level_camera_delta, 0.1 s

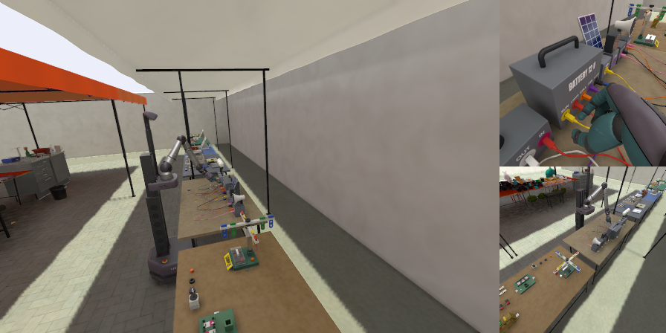R -417 752 2183, 51 82 27, 53 -6 -84, 7, tips 15 31 124, 16 63 126, 6 43 73, -10 40 64, -22 40 58. Base. Camera 882, -1 27 96, 100 5 0

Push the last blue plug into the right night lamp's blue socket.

R508501432500494502501t500500500i500499500m500500501r500500501l501500501 B500500500
